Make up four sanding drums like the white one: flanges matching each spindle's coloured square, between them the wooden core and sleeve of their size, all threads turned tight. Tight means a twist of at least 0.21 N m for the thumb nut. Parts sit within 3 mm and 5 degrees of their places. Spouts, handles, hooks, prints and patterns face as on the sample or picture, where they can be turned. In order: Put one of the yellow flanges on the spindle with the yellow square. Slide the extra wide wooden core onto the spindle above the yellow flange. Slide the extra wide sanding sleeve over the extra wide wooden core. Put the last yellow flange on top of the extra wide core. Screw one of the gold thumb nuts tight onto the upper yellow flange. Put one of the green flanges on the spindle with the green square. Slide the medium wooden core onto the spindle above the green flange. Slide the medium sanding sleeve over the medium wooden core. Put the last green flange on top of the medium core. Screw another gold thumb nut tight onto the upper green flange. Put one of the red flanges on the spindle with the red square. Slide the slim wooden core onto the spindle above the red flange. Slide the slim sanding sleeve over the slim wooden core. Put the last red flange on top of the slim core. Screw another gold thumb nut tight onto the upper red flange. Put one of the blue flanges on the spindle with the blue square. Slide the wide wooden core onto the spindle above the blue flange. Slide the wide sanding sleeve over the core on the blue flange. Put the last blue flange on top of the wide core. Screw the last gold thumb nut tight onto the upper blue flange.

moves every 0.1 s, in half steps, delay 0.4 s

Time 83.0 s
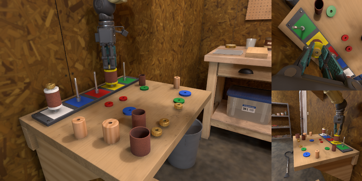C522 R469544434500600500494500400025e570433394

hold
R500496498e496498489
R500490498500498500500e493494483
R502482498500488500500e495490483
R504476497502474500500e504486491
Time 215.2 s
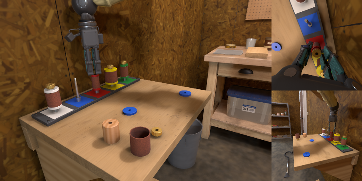C522 R455544415500600500456500590036e571454413

R502498500502408500500e505518513
R502498498500438500500
R500500500500474500500
hold
R500500498500500500482
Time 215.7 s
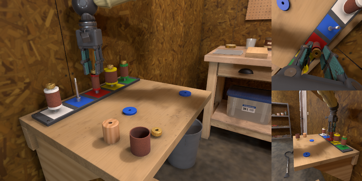C522 R455544415500600500401500514036e573459417

R502498498
hold
hold
R500498498500502500500
R500498498500526500500
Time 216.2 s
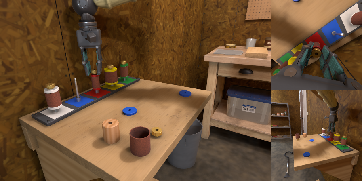C522 R455544415500600500400500495026e573462419

R500498498500560500500
R500498498500586500500
R500498498500600500500e496484489
R500498500500606500500
R500498500500606500500
R500498498500606500500e495480483
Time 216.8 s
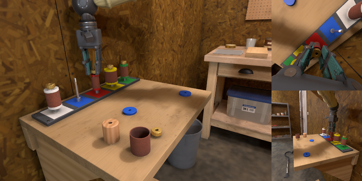C522 R455544415500600500401500516026e573460418

R500498498500606500500
R500498500500608500500
R500498500500610500500e494478479
R500498500500612500500
R502498500500612500500
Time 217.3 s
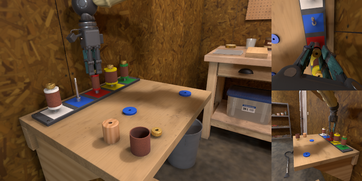C522 R455544415500600500456500590025e572455414

R502498500500610500500e493474475
R502498498500612500500
R502498498500612500500
R502498498500610500500e490476467
R502498498500612500500
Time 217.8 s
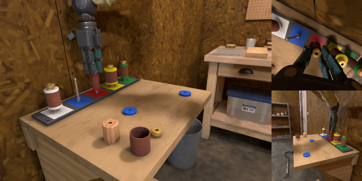C522 R455544416500600500554500584025e569448407

R502498498500612500490e487478464
R502498498500612500500
R502496498500612500500
R502496498500606500500e486480460
R501496496500598500500
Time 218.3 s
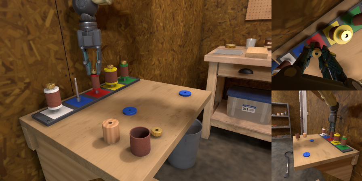C522 R455545416500600500600500497025e566442399

R502496498500574500500
R502496498500538500500
hold
hold
R502496498500498500510
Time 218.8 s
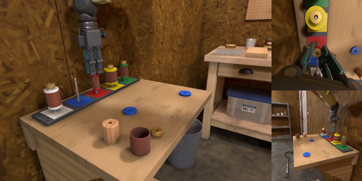C522 R456545416500600500552500415025e562437388

hold
hold
hold
R500500500500496500500
R500500500500468500500e505508517
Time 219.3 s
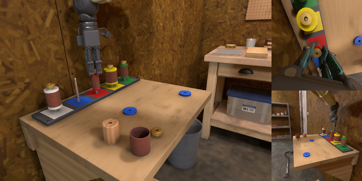C522 R456545416500600500537500407027e562436386

R500500500502434500500
R500500500502408500500e514518540
R498500500500394500500
R498498500500390500500
R498498500500388500500e514524542
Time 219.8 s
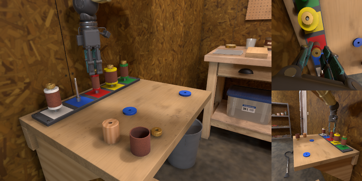C522 R456544416500600500546500411035e562436387

R500500498502388500500
R500502500502390500500
R500500498500388500500e511528537
R499498496500388498500
R500500498500388500500e510528533
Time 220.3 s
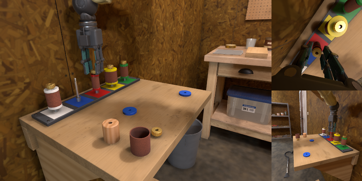C522 R455544416500600500599500486035e566441398

R499500496500390500500
R500500498502390500500e509526527
R500500498502388500500
R502500498500390500500
R501498496500392500500e509524523
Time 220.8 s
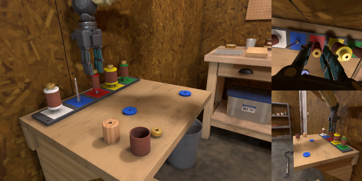C522 R455544416500600500562500578035e569448407

R501498496500394500500
R500500498500394500500
R500498498502394500500e505522517
R504500497502392500500
R504500497500398500500
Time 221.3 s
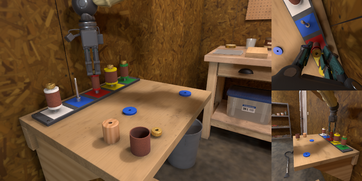C522 R455544415500600500466500594035e572454413

R502500500500408500500
R500498498500434500500e504514509
R500500498500470500500
hold
R502498500500500500482
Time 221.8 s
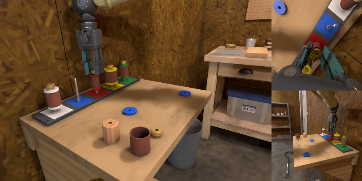C522 R455544415500600500403500524035e573460417

hold
R500498498
hold
hold
R500498498500524500500
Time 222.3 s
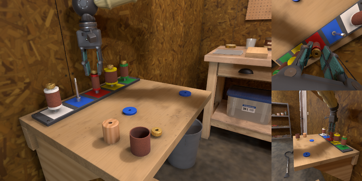C522 R455545415500600500400500494032e574462419

R500498498500558500500
R500498498500584500500e496486491
R500498498500598500500
R500498498500606500500
R500498500500606500500e493482485
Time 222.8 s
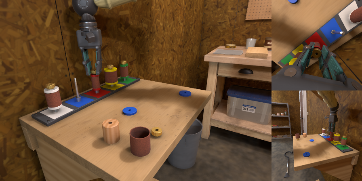C522 R455544415500600500400500507026e573461418

R500498498500606500500
R500498500500606500500
R500498500500608500500e492480481
R500498500500610500500
R500498500500610500500
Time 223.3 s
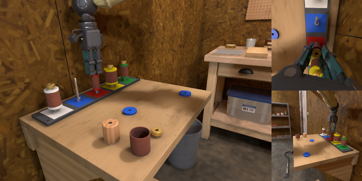C522 R455545415500600500446500584026e572456415

R502498500500612500500e491476475
R502498498500612500500
R502498500498612500500
R502498498500612500500e488476470
R502498498500612500500
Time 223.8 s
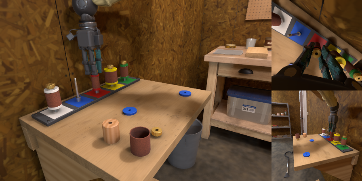C522 R455545416500600500542500591026e570450409

R502498498500610500500
R502498498500614500500e487476464
R502498498500614500500
R502498498500610500500
R502498498500606500500e484480460
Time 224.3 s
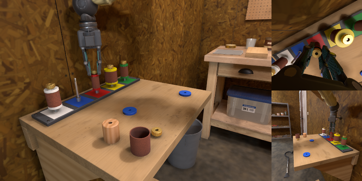C522 R455545416500600500600500510025e567444402

R501498496500600500500
R501496496500578500500
R502496498500540500500
hold
hold
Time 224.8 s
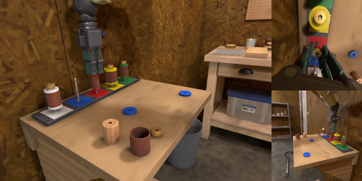C522 R456545416500600500560500420025e563438391

R502496498500500500510
hold
hold
hold
R500500500500496500500
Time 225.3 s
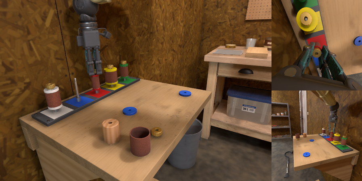C522 R456545416500600500537500407025e562436387

R498500500500470500500
R500500500500436500500e512514530
R500500500500410500500
R500500502500396500500e517520544
R498498500502390500500
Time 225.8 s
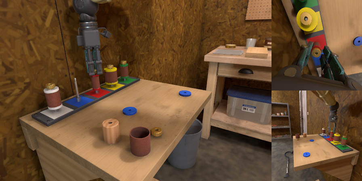C522 R456545416500600500540500408035e562436387

R498500498502388500500e516524542
R500500498500388500500
R500500500500388500500
R498500500500388500500e513526534
R499500496502390500500
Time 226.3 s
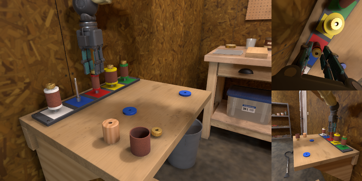C522 R455545416500600500597500474035e565440396

R500500498502390500500e510528531
R499498496500388500500
R500500498500388500500
R499500496500388500500e507526525
R501500496502390500500
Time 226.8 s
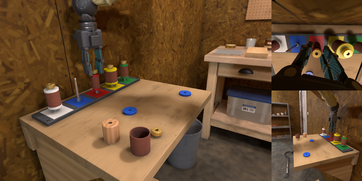C522 R455545416500600500578500562035e569447406

R502498498502394500500
R502500498500394498500e505524517
R499500496500394500500
R502500498500394500500e508524521
R504498497500394500500
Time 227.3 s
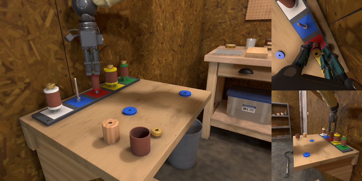C522 R455545415500600500477500597035e571453412

R502498498500398500500
R502500498502406500500e505520513
R502500498502432500500
R500500500500466500500
hold
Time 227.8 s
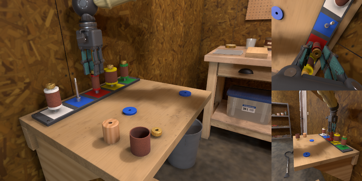C522 R455545415500600500406500535035e573459417

hold
R502498498500502500482
hold
hold
hold
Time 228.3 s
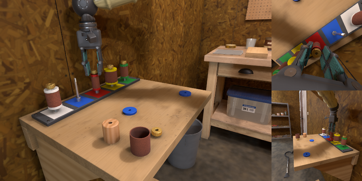C522 R455545415500600500400500494035e573462419

hold
hold
R500498498500518500500
R500498498500552500500
R500498498500582500500e496486491
R500498498500598500500
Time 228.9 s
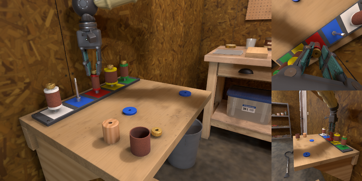C522 R455545415500600500400500495026e573462419

R500498500500606500500
R500498500500608500500e495480485
R500498498500606500500
R500498498500606500500
R500498500500606500500e494480481
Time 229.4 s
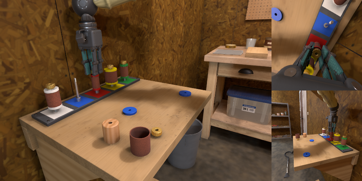C522 R455545415500600500416500555026e573459417

R500498500500608500500
R500498500500612500500
R500498500500614500500e491476477
R500498500500612500500
R502498500500612500500
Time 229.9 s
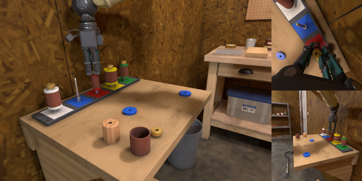C522 R455545416500600500500500600025e571454412

R502498498500610500500e490476471
R502498498500612500500
R502498498500614500490
R502498498500612500500e487476466
R502498498500612500500
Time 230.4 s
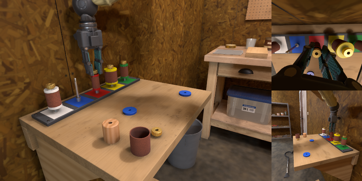C522 R455545416500600500586500551025e569447405

R502498498500610500500
R502498498500608500500e486480460
R501498496500598500500
R502496498500580500500
R502496498500546500500
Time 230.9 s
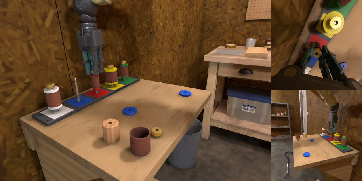C522 R455545416500600500587500451025e565441397

hold
hold
R502496498500500500510
hold
hold
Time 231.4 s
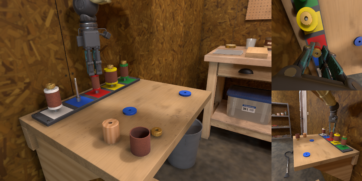C522 R456545416500600500537500407025e562437388

hold
R500500500500498500500
R500500500500474500500
R500500500500440500500e512512528
R500500500502412500500
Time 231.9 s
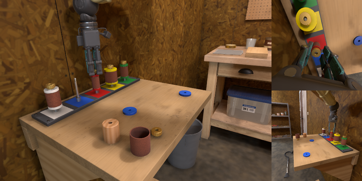C522 R456545416500600500537500407035e562436387

R498500500502396500500e517520544
R498500500500390500500
R498500500500388500500
R500500500500388500500e514526538
R500498498500386500500
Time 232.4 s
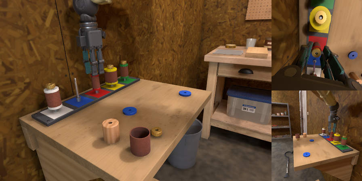C522 R456545416500600500576500435035e564438392

R500498498500388500500e513526534
R500500498502388500500
R498502498502388500500e510528531
R499500496500390500500
R500500498500388500500
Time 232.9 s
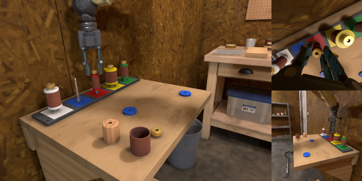C522 R455545416500600500594500533035e568445403

R502500498502388500500e509526525
R499498496502390500500
R501498496500392500500
R502500498500394500500e506522519
R501500496500394500500
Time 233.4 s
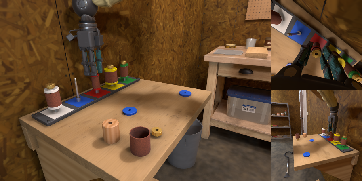C522 R455545416500600500520500598035e570451410

R502500498500394500500e503524518
R502498498502392500500
R502498498502396500500e505522515
R502498498500404500500
R502500500500428500500
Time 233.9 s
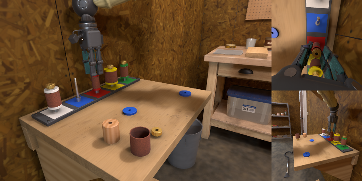C522 R455545415500600500428500570035e572457415

R500500500500464500500
hold
hold
R500498498500502500482
hold
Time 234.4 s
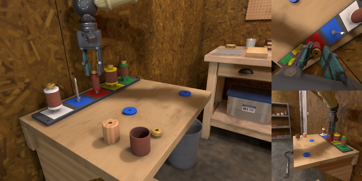C522 R455545415500600500400500496035e574462419

hold
hold
R500498498500512500500
R500498498500540500500
R500498498500568500500e499490494
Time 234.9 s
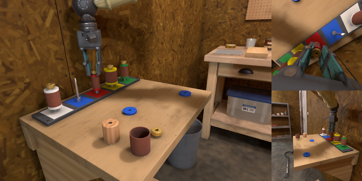C522 R455545415500600500400500495026e573462419

R500498498500590500500
R500498498500602500500
R500498498500606500500e495480485
R500498498500606500500
R500498498500608500500e493482483
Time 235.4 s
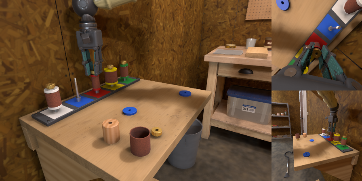C522 R455545415500600500405500531026e573461418

R500498498500608500500
R500498498500610500500
R500498498500610500500e492478479
R500498498500612500500
R500498498498612500500
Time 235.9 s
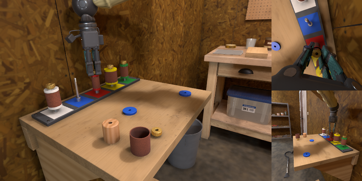C522 R455545416500600500473500596026e572456414

R502498498498612500500e491476475
R502498498500614500500
R502498498500612500500e490476471
R502498498500608500500
R502498498500592500500
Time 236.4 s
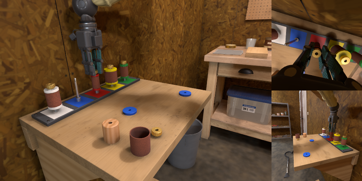C522 R455545416500600500560500580026e569449408

R502498498500576500500
R501498496500558500500e495490485
R499498496500546500500
R501498496500540502500
R501498496500540502500
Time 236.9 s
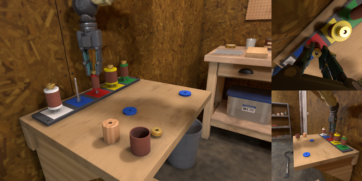C522 R455545416500600500599500487025e567443400

R502498498500540500500
R502498498500540500500
R502498498500540500500
R502498498500540500500e496494491
R502498498500540500500
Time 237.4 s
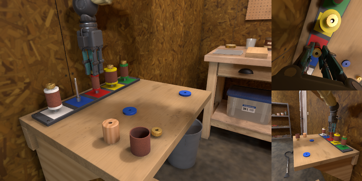C522 R455545416500600500585500448025e565440396

R502498498500540500500
R504498497500542500500
R504498497500540500500
R504498497500530500500
R504498497500520500500
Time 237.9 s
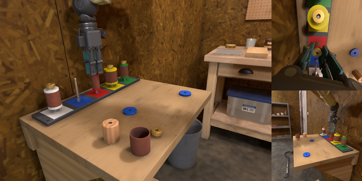C522 R455545416500600500561500421026e564439392

hold
R504498497500504500490
hold
hold
hold
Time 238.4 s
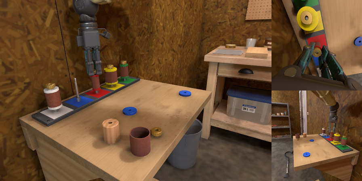C522 R455545416500600500538500407025e562437388

hold
R504498497500540498500e493498487
R503500495500574498500e483492463
R503498495500562500490e481488455
R503498495500534500500
R503498495500514498500
hold
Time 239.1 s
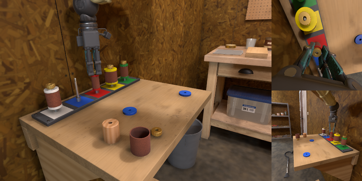C522 R455545416500600500527500404026e562436387

hold
R503498495500500500500
hold
hold
R503498495500498500510
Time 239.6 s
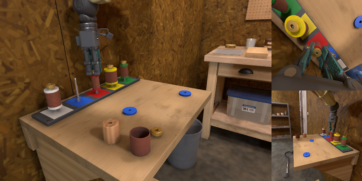C522 R455545416500600500496500400025e559435381

hold
hold
hold
R500502500500494498500
R500500500500466500500
R500498500500434500500
